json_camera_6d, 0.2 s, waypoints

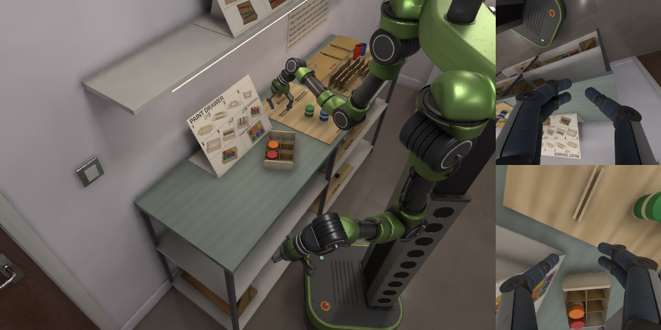R 161 -290 1749, 7 69 72, 99 2 -11, 58, tips 0 -38 145, 12 37 147, -12 37 147. L 121 274 1085, -10 36 93, -90 37 -24, 20, tips 0 19 145, 12 -18 147, -12 -18 147. Base. Camera 2062, -2 -68 -74
{"right": {"position": [0.161, -0.290, 1.749], "rotation": [0.091, -0.727, 0.681, 0.993, 0.019, -0.113], "gripper": 0.058, "thumb": [0.000, -0.038, 0.145], "index": [0.012, 0.037, 0.147], "middle": [-0.012, 0.037, 0.147]}, "left": {"position": [0.121, 0.274, 1.085], "rotation": [0.428, 0.857, -0.287, -0.898, 0.367, -0.243], "gripper": 0.020, "thumb": [0.000, 0.019, 0.145], "index": [0.012, -0.018, 0.147], "middle": [-0.012, -0.018, 0.147]}, "base": [0.000, 0.000, 0.000]}

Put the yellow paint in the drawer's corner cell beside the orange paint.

{"right": {"position": [0.162, -0.344, 1.799], "rotation": [0.295, -0.706, 0.643, 0.953, 0.169, -0.251], "gripper": 0.058, "thumb": [0.000, -0.038, 0.145], "index": [0.012, 0.038, 0.147], "middle": [-0.012, 0.037, 0.147]}, "left": {"position": [0.121, 0.273, 1.086], "rotation": [0.428, 0.857, -0.287, -0.898, 0.368, -0.243], "gripper": 0.020, "thumb": [0.000, 0.019, 0.146], "index": [0.012, -0.019, 0.147], "middle": [-0.012, -0.018, 0.146]}, "base": [0.000, 0.000, 0.000]}
